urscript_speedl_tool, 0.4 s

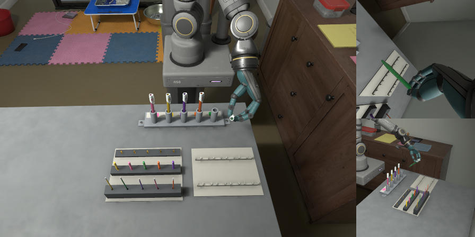R 138 447 360, -56 66 -49, 79 26 -56, 6, tips 13 30 104, 20 48 106, 5 49 105. Base. Camera 602, -1 79 62, 100 2 0

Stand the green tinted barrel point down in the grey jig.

speedl(in_tool([0.020, -0.066, -0.047, 0.34, -0.51, 0.35]), a=5)
rq_move(255)
set_thumb([0.004, 0.001, 0.001])
set_index([0.000, 0.000, 0.000])
set_middle([0.000, -0.003, -0.001])
set_base([0.000, 0.000, 0.000])
